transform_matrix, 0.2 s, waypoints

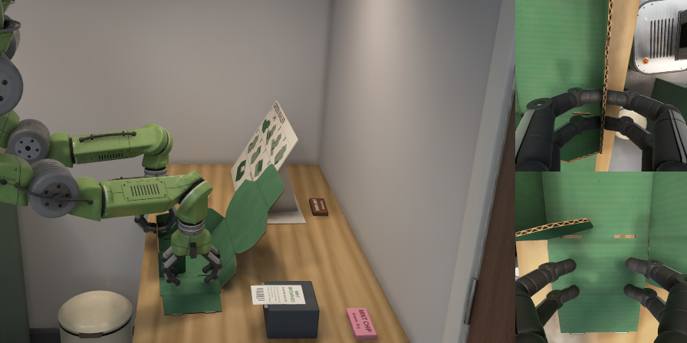R 485 -86 28, 5 17 -98, 99 -14 2, 56, tips 18 -36 137, 18 36 136, -18 36 136, -18 -36 136. L 446 137 47, 0 -11 -99, -99 13 -1, 0, tips 18 9 129, 18 -5 129, -18 -6 130, -18 8 130. Base. Camera 161 -1429 861, 31 87 -37, 95 -32 4
right matrix: 0.135 0.990 0.045 0.485 0.975 -0.141 0.172 -0.086 0.177 0.021 -0.984 0.028; gripper: 0.056; thumb: 0.018 -0.036 0.137; index: 0.018 0.036 0.136; middle: -0.018 0.036 0.136; ring: -0.018 -0.036 0.136
left matrix: -0.133 -0.991 -0.004 0.446 -0.985 0.132 -0.108 0.137 0.108 -0.010 -0.994 0.047; gripper: 0.000; thumb: 0.018 0.009 0.129; index: 0.018 -0.005 0.129; middle: -0.018 -0.006 0.130; ring: -0.018 0.008 0.130
base: 0.000 0.000 0.000

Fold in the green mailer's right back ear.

right matrix: 0.135 0.972 0.193 0.500 0.975 -0.165 0.147 -0.132 0.175 0.168 -0.970 0.029; gripper: 0.057; thumb: 0.018 -0.036 0.136
left matrix: -0.128 -0.992 -0.005 0.446 -0.986 0.128 -0.107 0.137 0.106 -0.009 -0.994 0.046; thumb: 0.018 -0.001 0.123; index: 0.018 0.017 0.109; middle: -0.018 0.017 0.110; ring: -0.018 -0.015 0.114
